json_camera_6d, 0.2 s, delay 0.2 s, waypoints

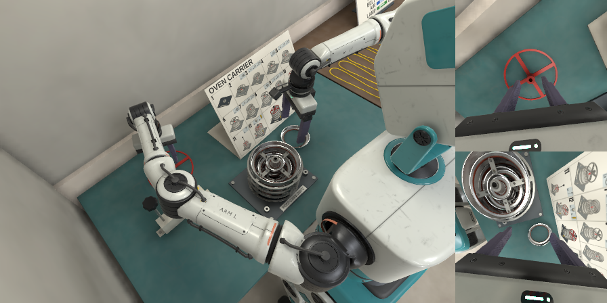R 217 -83 924, 8 55 83, -31 -78 55, 104. L -221 37 1001, 9 55 83, 96 -28 9, 58. Base. Camera 895, -8 -55 -83
{"right": {"position": [0.217, -0.083, 0.924], "rotation": [-0.946, 0.303, -0.113, -0.314, -0.776, 0.547], "gripper": 0.104}, "left": {"position": [-0.221, 0.037, 1.001], "rotation": [-0.283, -0.785, 0.550, 0.955, -0.283, 0.088], "gripper": 0.058}, "base": [0.000, 0.000, 0.000]}

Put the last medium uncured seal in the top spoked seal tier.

{"right": {"position": [0.253, -0.088, 1.007], "rotation": [-0.896, 0.407, -0.176, -0.435, -0.730, 0.528], "gripper": 0.104}, "left": {"position": [-0.220, 0.037, 1.001], "rotation": [-0.283, -0.785, 0.551, 0.955, -0.282, 0.089], "gripper": 0.058}, "base": [-0.001, 0.000, 0.000]}
